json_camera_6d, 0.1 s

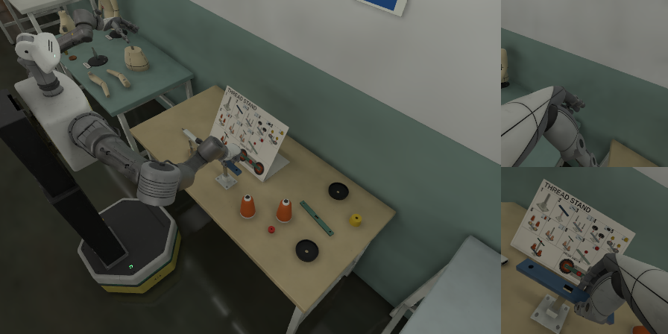R -93 -20 1361, -9 56 82, 73 -52 44, 20, tips 15 29 134, 25 66 136, 7 66 135, -11 46 60. L -620 -696 1623, 76 46 45, -9 77 -64, 104, tips 9 10 133, 25 -112 135, 6 -113 135, -11 -113 131. Base. Camera 1192, 0 -64 -77
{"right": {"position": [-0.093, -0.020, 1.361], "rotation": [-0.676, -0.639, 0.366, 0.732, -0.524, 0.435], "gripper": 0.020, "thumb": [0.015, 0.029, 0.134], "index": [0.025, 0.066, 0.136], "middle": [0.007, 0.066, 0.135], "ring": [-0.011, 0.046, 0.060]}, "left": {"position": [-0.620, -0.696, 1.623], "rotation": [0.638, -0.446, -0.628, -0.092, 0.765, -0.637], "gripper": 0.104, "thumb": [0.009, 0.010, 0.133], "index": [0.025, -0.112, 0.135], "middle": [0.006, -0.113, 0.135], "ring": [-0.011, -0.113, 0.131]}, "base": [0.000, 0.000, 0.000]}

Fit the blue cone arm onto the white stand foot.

{"right": {"position": [-0.093, -0.018, 1.363], "rotation": [-0.675, -0.642, 0.363, 0.732, -0.522, 0.438], "gripper": 0.005, "thumb": [0.015, 0.058, 0.124], "index": [0.023, 0.049, 0.130], "middle": [0.007, 0.053, 0.130], "ring": [-0.011, 0.046, 0.061]}, "left": {"position": [-0.620, -0.696, 1.623], "rotation": [0.637, -0.446, -0.628, -0.092, 0.765, -0.637], "gripper": 0.104, "thumb": [0.009, 0.010, 0.133], "index": [0.025, -0.112, 0.135], "middle": [0.007, -0.113, 0.135], "ring": [-0.011, -0.113, 0.131]}, "base": [0.000, 0.000, 0.000]}
